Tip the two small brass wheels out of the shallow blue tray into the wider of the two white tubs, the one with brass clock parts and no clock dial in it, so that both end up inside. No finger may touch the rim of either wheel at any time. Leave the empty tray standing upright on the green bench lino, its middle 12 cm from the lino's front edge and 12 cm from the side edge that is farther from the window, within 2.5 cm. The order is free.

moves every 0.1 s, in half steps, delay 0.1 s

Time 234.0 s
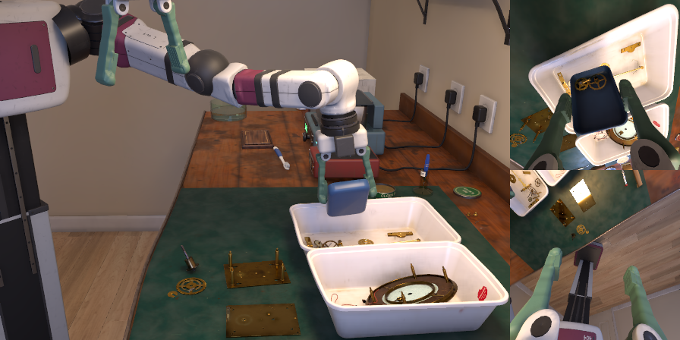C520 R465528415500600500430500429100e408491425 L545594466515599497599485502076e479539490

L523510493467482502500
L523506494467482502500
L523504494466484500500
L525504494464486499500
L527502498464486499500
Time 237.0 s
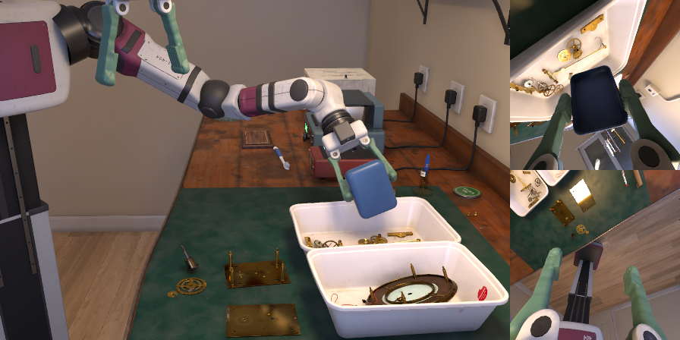C520 R465529415500600500430500429100e408491425 L556591470537566434590456506076e479561530

L475492508519518475500
L473492509521518474500
L471492509521518474500
L470492512521518474500
L470492512521518474500
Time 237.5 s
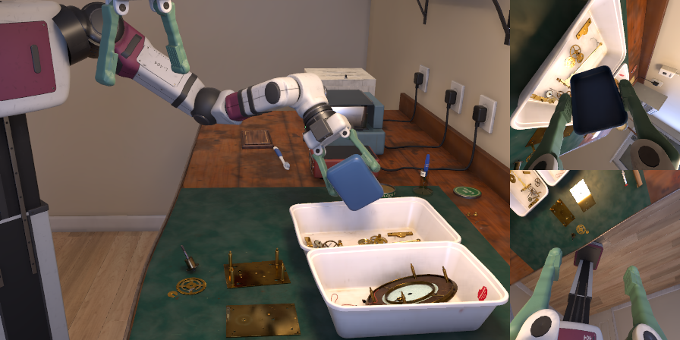C520 R465529415500600500430500429100e408491425 L548589473543569441575437481076e474567536

L468492512521518474500
L466494513519518475500
L464498514519518475500
L465500516521518474500
L463502516521518474500
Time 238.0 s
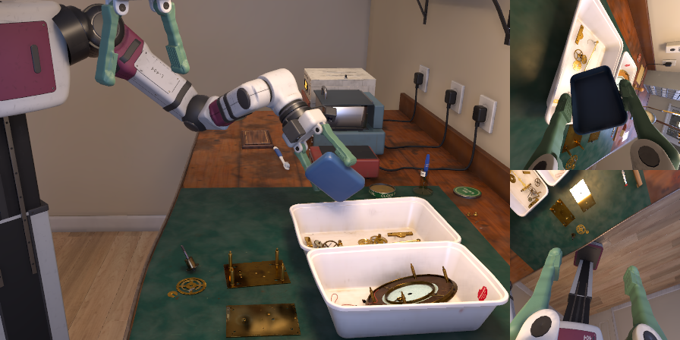C520 R465529415500600500430500429100e408491425 L539587476551568447552427456076e468573542

L462504519522518476500
L460506519522518476500
L458508520522518476500
L457510522521518474500
L454512526522518476500
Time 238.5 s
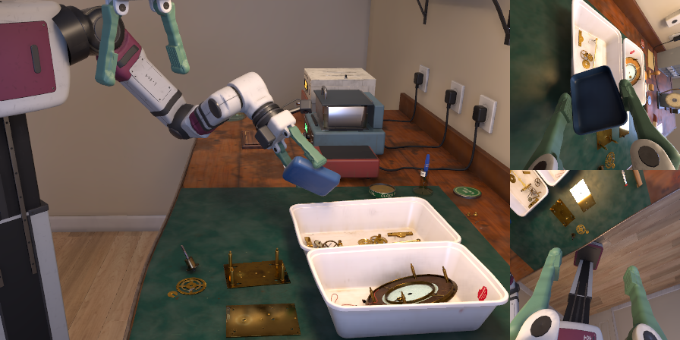C520 R465529415500600500430500429100e408491425 L529589481558566451528428436076e458579548

L452512528524518476504
L452514528524518476500
L450516529524516477500
L449518531525516479500
L447520532525518479500
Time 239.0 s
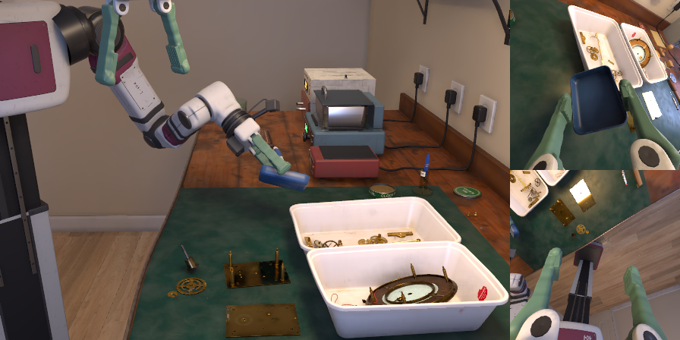C520 R465529415500600500430500429100e408491425 L514593490566561456497444418076e442587553

L448520534525518479500
L447522536527516479500
L445526537527516481500
L443528539528516482500
L442530540530516482500
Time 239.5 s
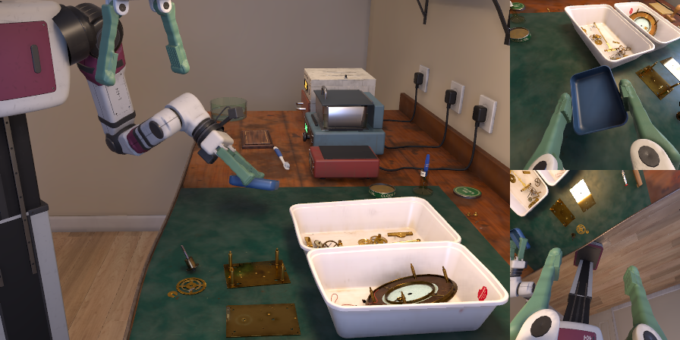C520 R465529415500600500430500429100e408491425 L499599500571558460474469409076e418591555

L440538541530516484500
L440546543531514486500
L449550536526510489500
L460550526516508493500
L475542514508504498500
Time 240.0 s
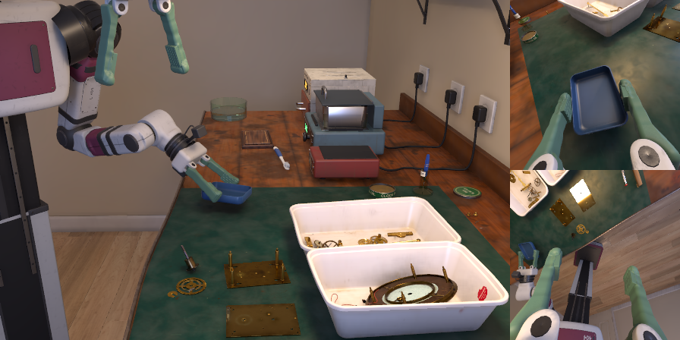C520 R464528415500600500430500429100e408491425 L484611511574558467460498408076e389587551

L488530508
L497516503
hold
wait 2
L500500500500500500524
hold
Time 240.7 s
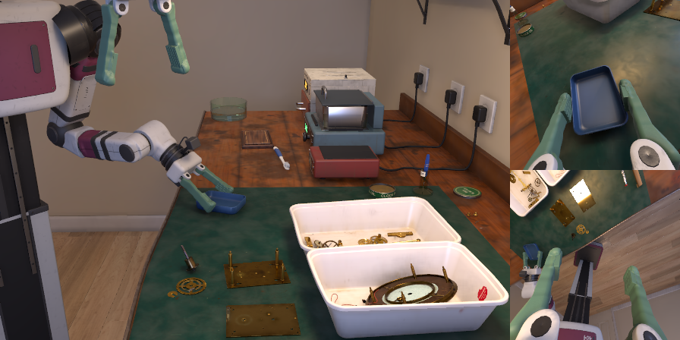C520 R465528415500600500430500429100e408491425 L482616513574559467459500409076e383585551

hold
hold
hold
hold
hold
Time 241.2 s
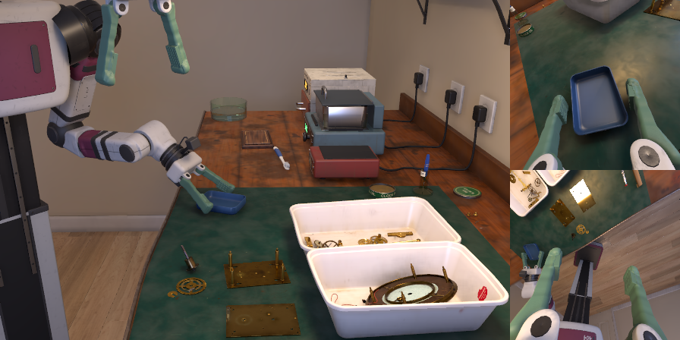C520 R465528415500600500430500429100e408491425 L482616513574559467459500409099e383585551

hold
L502490499499500498500
L503472497499500496500
L506450498497500490500
L511432501494498483500
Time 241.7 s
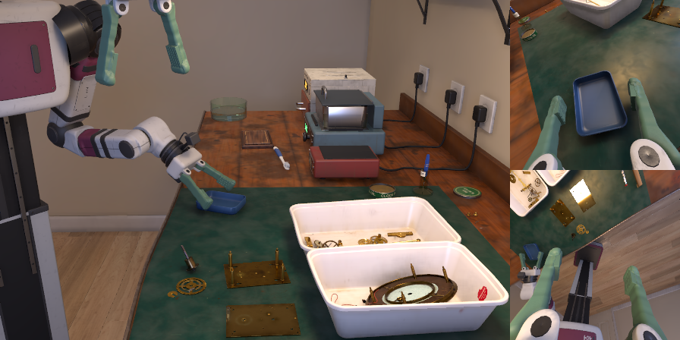C520 R465528415500600500430500429100e408491425 L482612512575557466459500409100e383585550

L514426504493496479500
L516430505492494475500
L516440505494496477500
L513456502498498480500
L509472501498498486500
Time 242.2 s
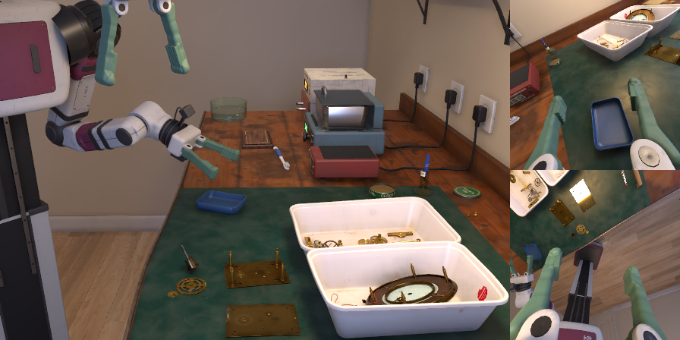C520 R465528415500600500430500429100e408491425 L486594513586539466463503407100e382585551

hold
L502498499
hold
L500500500
hold
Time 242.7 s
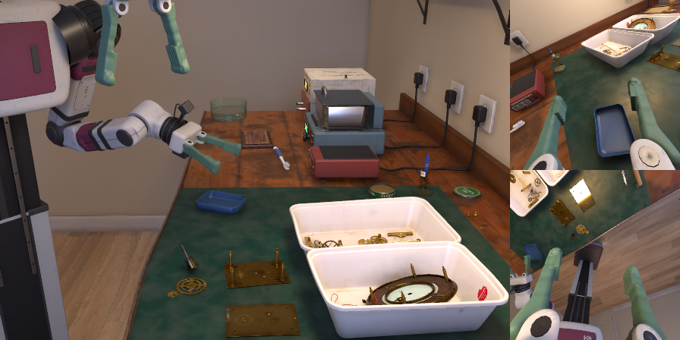C520 R465528415500600500430500429100e408491425 L487592513588535467463503407100e383585551

hold
hold
hold
hold
hold
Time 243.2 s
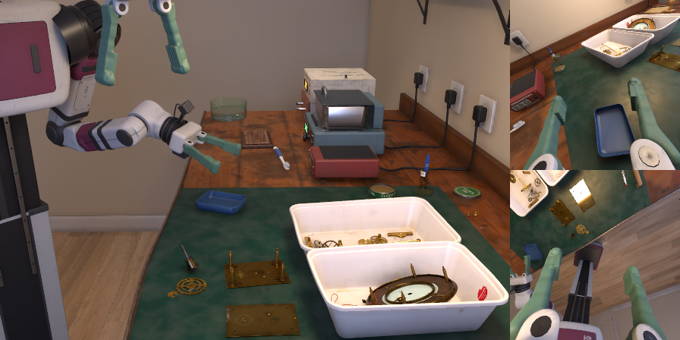C520 R465528415500600500430500429100e408491425 L487592513588535467463503407100e383585551

hold
hold
hold
hold
hold
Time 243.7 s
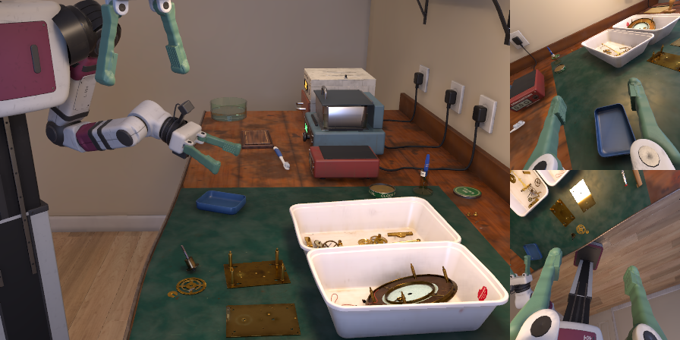C520 R465528415500600500430500429100e408491425 L487592513588535467463503407100e383585551

done
